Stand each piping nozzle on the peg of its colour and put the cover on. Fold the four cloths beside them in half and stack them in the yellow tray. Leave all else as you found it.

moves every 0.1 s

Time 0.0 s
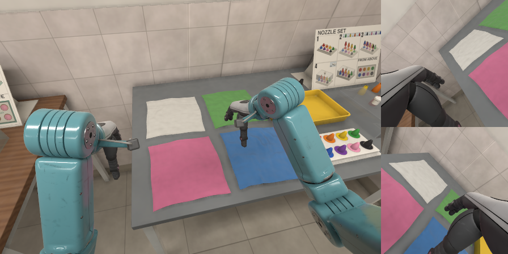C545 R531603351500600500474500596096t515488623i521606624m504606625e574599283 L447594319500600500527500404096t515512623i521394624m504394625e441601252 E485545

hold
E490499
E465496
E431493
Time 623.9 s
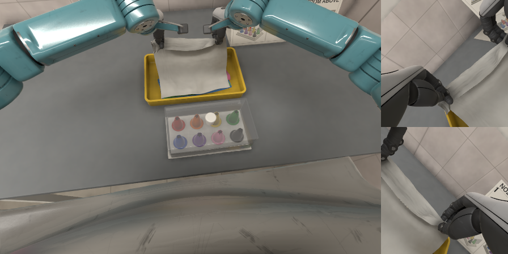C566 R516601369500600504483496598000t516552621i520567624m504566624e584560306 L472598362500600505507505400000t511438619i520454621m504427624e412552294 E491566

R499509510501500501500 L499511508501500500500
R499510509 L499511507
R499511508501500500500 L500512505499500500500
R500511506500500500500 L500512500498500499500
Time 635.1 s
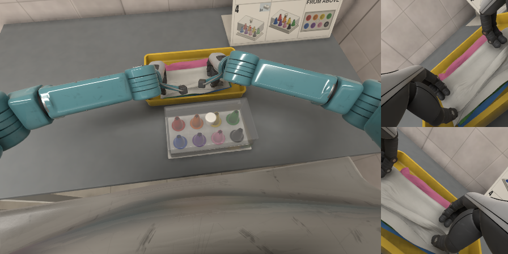C566 R513625353493599509488490599029t515525624i521569625m504569626e588575295 L472625345504599511511510401029t515475624i521431625m504431625e407569283 E491566

R500507500 L500507500
hold
hold
hold
R500501500 L500501500
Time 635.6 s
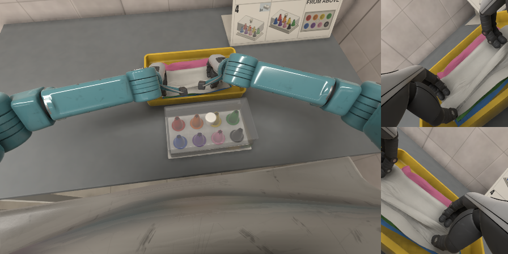C566 R513627353493599510488490599029t515525624i521569625m504569626e587575295 L472626345504599511511511401029t515475624i521431625m504431625e407569283 E491566

L500502500
R500502500 L500502500
R500502501 L500502500
R500502501t500499500 L500502500
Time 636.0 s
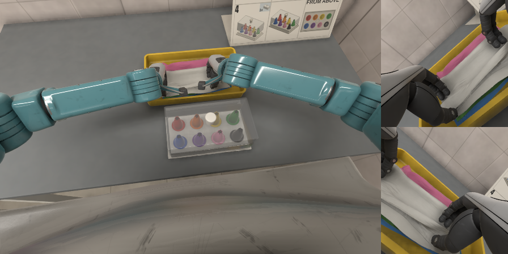C566 R513627353493599510488490599029t515525624i521569625m504569626e587575295 L472627345504599511511511401029t515475624i521431625m504431625e407570283 E491566

R500502500 L500502500
hold
R500503500 L500503501
Lt500501500
hold
Rt500499501
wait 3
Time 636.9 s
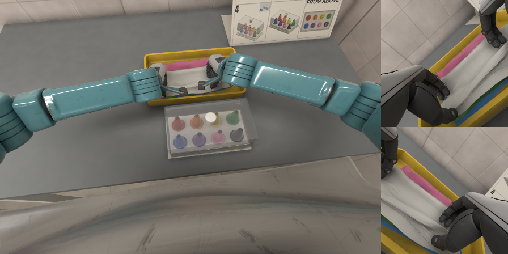C566 R513627353493599509488490599029t515525625i521569625m504569626e587575295 L472627345504599511511511401029t515475624i521431625m504431625e407570283 E491566

hold
R500503501t500493500i500505500m500505500 L500503501499500500500t500507500i500493500m500494500
R500503502499500500500t500489500i500508500m500508500 L500503502t500510500i500491500m500493500
R500503503t500488500 L499502503498500499500t500511500i500490500m500493500
R500502503499500500500t500489500 L499502503497500499500t500509500i500493500
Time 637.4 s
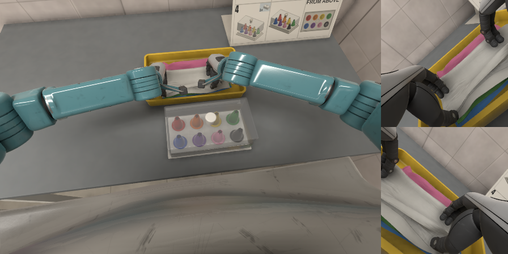C566 R513627354493599509489491599038t515521624i521574625m504574626e587575295 L472627345505599510512510401038t515479624i521426625m504426625e407569283 E491566

R500503503498500500500t500491500 L500502503t499508501
R500503503t500492500 L500502503498500500500
R500502503499500499500 L500502502498500500500
L500503501t500497500i500500501m500501500
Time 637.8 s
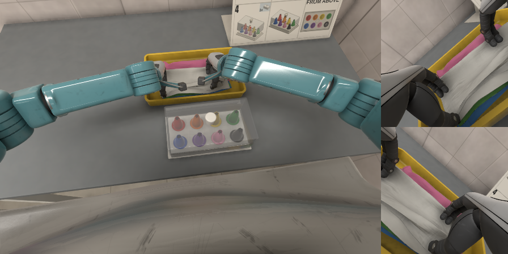C566 R513627355493600506488493599048t515514624i521576625m504577626e586575296 L472627347505600507512506401046t515485625i521423625m504424625e408569284 E491566

R500503500t500497500 Lt501490499i500504500m500502500
Rt500499500m500499500 Lt501485497i500507499m500504499
Rt500505500i500497500m500498500 Lt501486498i500507499
Rt500510499i500495499m500497499 Lt500494499m500503500
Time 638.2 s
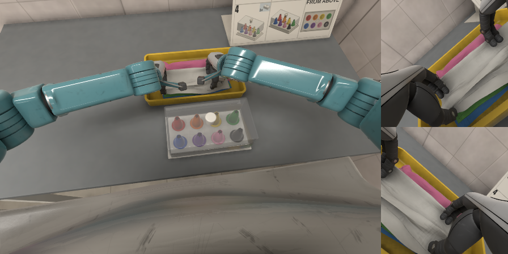C566 R513627355493600506488493599047t515514624i521576625m504576626e586575296 L472627347505600507512506401030t516472623i521427625m504427624e408569284 E491566

Rt500512499i500494499m500496499 Lt500500501i500503500
Rt500509499 Lt500503501m500501501
Ri500497500m500497500 Lm500501501
Rt500501500
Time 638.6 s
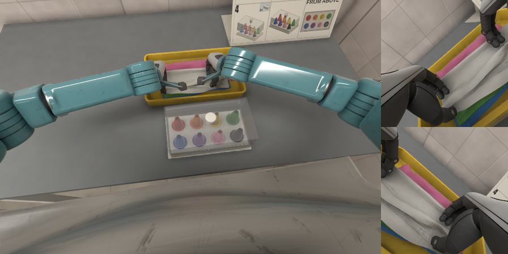C566 R513627355493600506488493599033t515523623i521570624m504573625e586575296 L472627347505600507512506401028t516472623i521429625m504429625e408569284 E491566

Rt500499500i500500501 Lt500502500i500501500
Rt500499501m500498500 Lt500502501
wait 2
Ri500499500m500499500
R500502501t500498500i500502500m500501500 Lm500501500
R500502502499500500500t500492501i500508501m500508501
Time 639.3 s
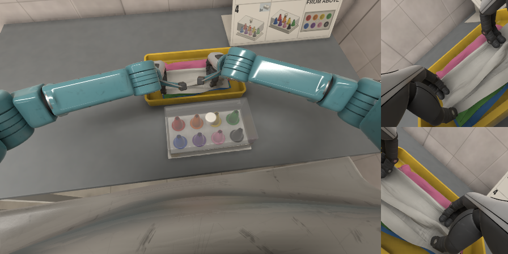C566 R513627356493600506488493599032t515523624i521569625m504570625e586575296 L472627347505600507512506401030t516474624i521429625m504429625e408569284 E491566

R500502503t500487500i500514500m500513500
R500502504t500487500i500514500m500513500
R499502503499500500500t500488500i500511500m500511500
R499502503t499490500i500508500m500505500
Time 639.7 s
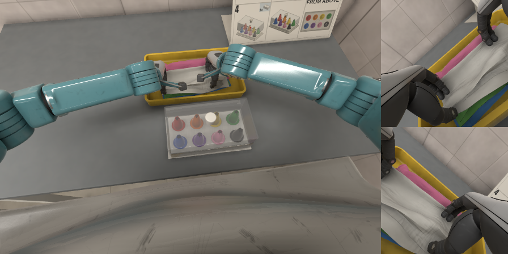C566 R513627357493600505488494599056t515512624i521584625m504584625e585574297 L472627347505600507512506401030t516474624i521429625m504430625e408569284 E491566

Rt499491499
Rt500493499i500504499
hold
Rt500502501i500501500m500499500
